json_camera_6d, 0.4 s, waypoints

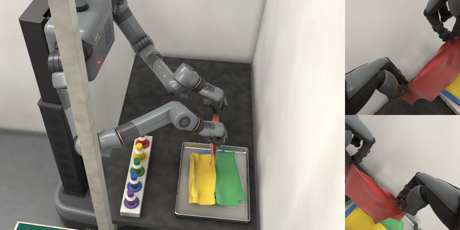R 176 103 1650, 23 67 71, 97 -22 -11, 0, tips 17 33 123, 24 48 124, 6 47 124, -14 43 56. L 188 -17 1785, 22 68 69, -95 -1 31, 0, tips 16 -35 122, 24 -49 124, 6 -51 121, -14 -43 56. Base. Camera 1492, 2 -68 -74
{"right": {"position": [0.176, 0.103, 1.650], "rotation": [-0.084, -0.714, 0.695, 0.970, -0.218, -0.107], "gripper": 0.000, "thumb": [0.017, 0.033, 0.123], "index": [0.024, 0.048, 0.124], "middle": [0.006, 0.047, 0.124], "ring": [-0.014, 0.043, 0.056]}, "left": {"position": [0.188, -0.017, 1.785], "rotation": [-0.217, 0.729, -0.650, -0.951, -0.008, 0.309], "gripper": 0.000, "thumb": [0.016, -0.035, 0.122], "index": [0.024, -0.049, 0.124], "middle": [0.006, -0.051, 0.121], "ring": [-0.014, -0.043, 0.056]}, "base": [0.000, 0.000, 0.000]}

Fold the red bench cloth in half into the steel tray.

{"right": {"position": [0.189, 0.141, 1.612], "rotation": [-0.083, -0.713, 0.697, 0.969, -0.220, -0.109], "gripper": 0.000, "thumb": [0.020, 0.059, 0.113], "index": [0.023, 0.034, 0.118], "middle": [0.006, 0.037, 0.117], "ring": [-0.013, 0.042, 0.057]}, "left": {"position": [0.201, 0.024, 1.749], "rotation": [-0.218, 0.730, -0.648, -0.950, -0.006, 0.313], "gripper": 0.000, "thumb": [0.020, -0.060, 0.112], "index": [0.023, -0.035, 0.118], "middle": [0.006, -0.047, 0.119], "ring": [-0.013, -0.042, 0.056]}, "base": [0.000, 0.000, 0.000]}
